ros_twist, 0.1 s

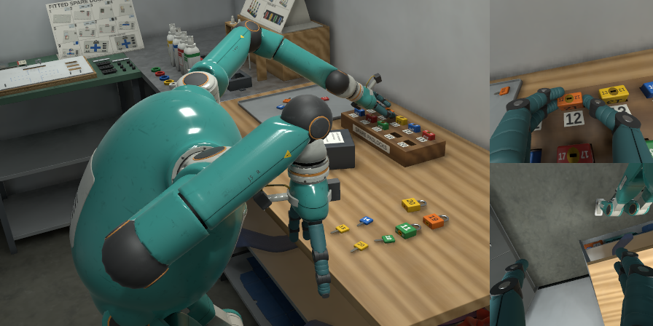R 203 -464 254, 0 0 -100, 0 100 0, 126, tips 0 -75 146, 12 74 147, -12 74 147. L 690 491 73, 78 24 -58, 13 -96 -23, 29, tips 0 24 145, 12 -18 145, -12 -25 147. Base. Camera 25 -1227 818, 10 89 -45, 99 -15 -8

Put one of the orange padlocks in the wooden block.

right_twist: {linear: {x: 0.000, y: 0.000, z: 0.000}, angular: {x: 0.00, y: 0.00, z: 0.00}}
right_gripper: {position: 0.126}
right_thumb: {thumb_x: 0.000, thumb_y: 0.000, thumb_z: 0.000}
right_index: {index_x: 0.000, index_y: 0.000, index_z: 0.000}
right_middle: {middle_x: 0.000, middle_y: 0.000, middle_z: 0.000}
left_twist: {linear: {x: -0.001, y: 0.006, z: -0.027}, angular: {x: 0.00, y: 0.00, z: 0.00}}
left_gripper: {position: 0.014}
left_thumb: {thumb_x: 0.000, thumb_y: 0.000, thumb_z: 0.000}
left_index: {index_x: 0.000, index_y: 0.000, index_z: 0.000}
left_middle: {middle_x: 0.000, middle_y: 0.000, middle_z: 0.000}
cmd_vel: {linear: {x: 0.000, y: 0.000}, angular: {z: 0.00}}
